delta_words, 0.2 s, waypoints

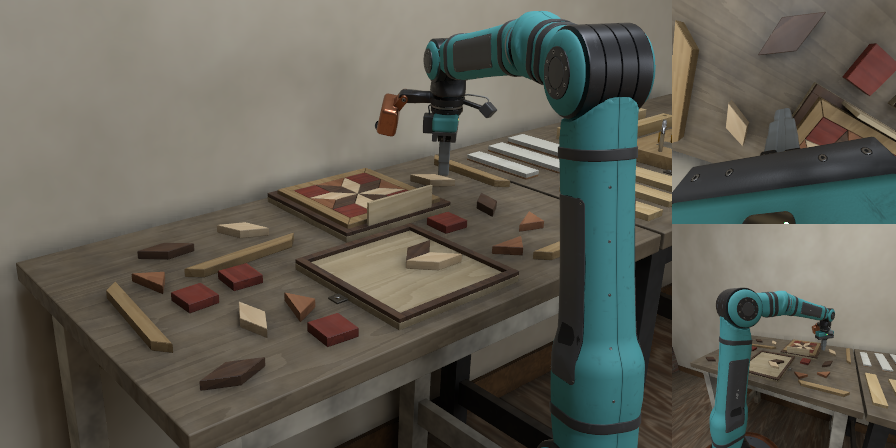R 221 546 1620, 0 100 0, -18 0 -98, 0. Base. Camera 615, 0 38 92, 100 0 0

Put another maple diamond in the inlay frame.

R left 6 down 6 away 40 ccw 6 open 40 B500500500
